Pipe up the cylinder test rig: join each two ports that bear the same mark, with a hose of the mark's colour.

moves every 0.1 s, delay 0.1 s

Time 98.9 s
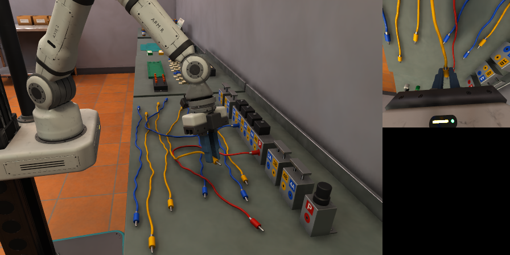C526 R517597406522594474577500563013e438485447

R502475526500480500500
R502477528500480500500
R503479529501480500500
R502482530501480500500
R502485531501480500500
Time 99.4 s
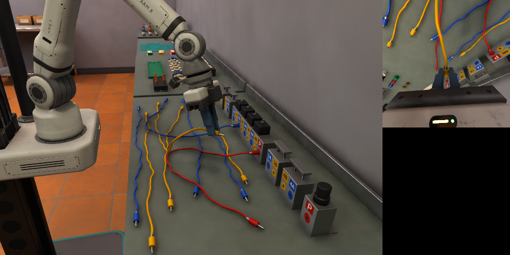C526 R518585420530594483550500586013e428479454

R502487533500480500500
R502488534500480500500
R502490535500480500500
R501492535501480500500
R501495535501480500500
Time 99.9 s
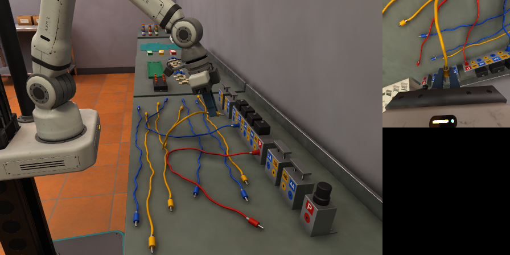C526 R519579438534594494517500599013e422476459

R501497536501480501500
R502498541500482501500
R502500547500484500500
R502503553
R503507555
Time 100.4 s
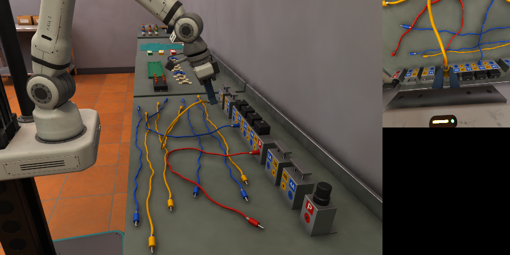C526 R520578459534594505485500599013e421475463

R505514555500499500500
R507521553
R509530547
R511538540
R512546531
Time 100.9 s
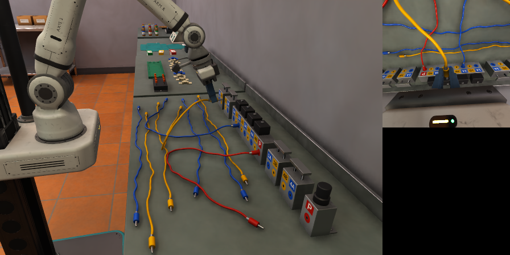C526 R523589486533594505484501599013e428478471

R514550524
R516551519
R518548516
R522541512
R524533509
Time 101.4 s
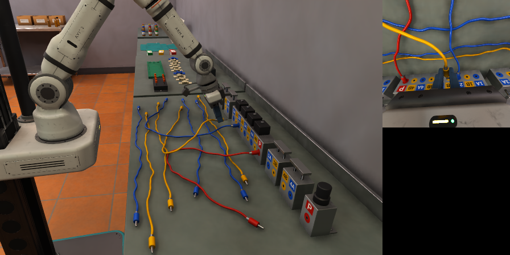C526 R531614497533594505484500599013e448490479

R523523506
R521516504
R517509502
R512504501
R506500501
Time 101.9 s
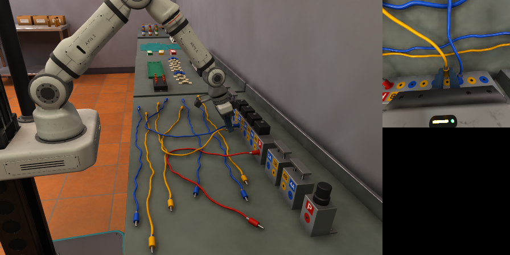C526 R542624500533594505484500599013e460501482

hold
hold
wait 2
R502500500
R506500501
R509500502
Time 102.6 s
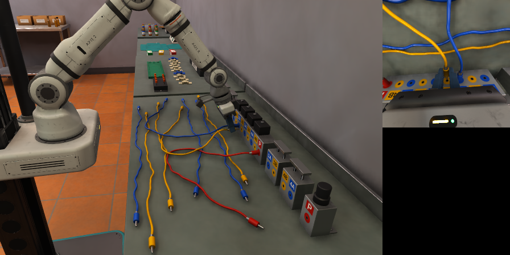C526 R544624500534594506484500599013e461502482

R510499502
R511499502
R512499502
R513499502
R514499503
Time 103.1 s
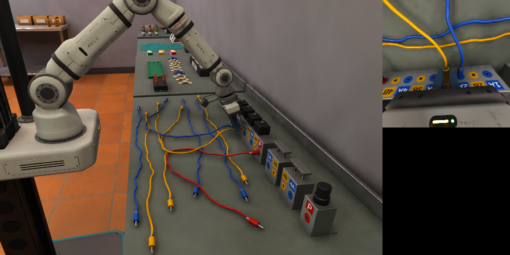C526 R548624501532594505484500599013e463504483

R517500503
R520500503
R519500503
R518499503
hold
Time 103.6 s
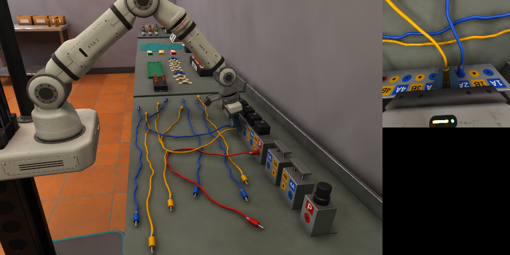C526 R550624501530595505484500599013e465507483

R517499503
R511499502
R505499501
R501499501
R497499500
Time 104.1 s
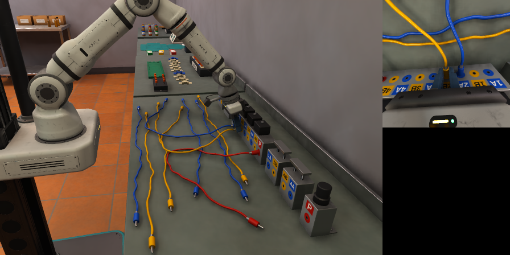C526 R550624501532595505484500599013e465506483

R496499500
hold
hold
R499499500500500500500
hold
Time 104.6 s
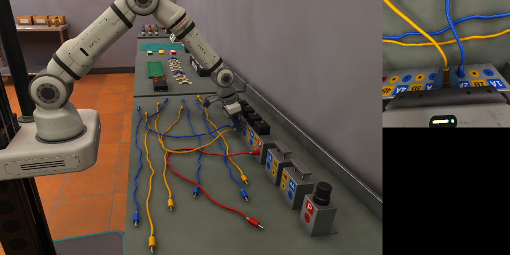C526 R550624501534594505484500599013e464505483

hold
hold
R500499500
hold
hold
hold
R499499500500500500511
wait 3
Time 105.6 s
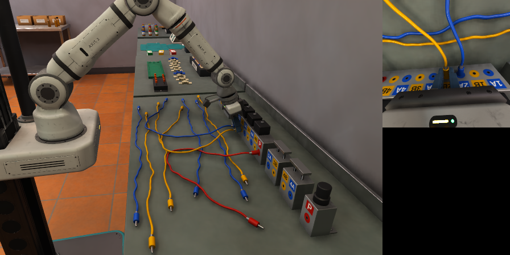C526 R550624501533594505484500599016e464505483

R500500500
R497496500
R492488499
R487479495500502500500
R485475489500506500500
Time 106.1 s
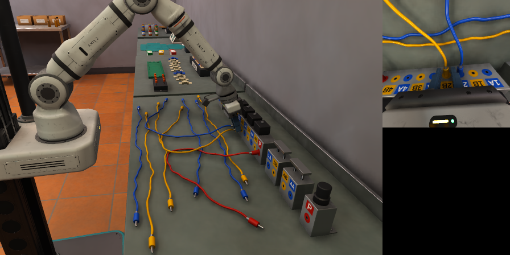C526 R548622501534594505484500599024e462503483

R484478482500511500500
R484485476500515500500
R484492471500518500500
R485496469500519500500
R486498469500520500500
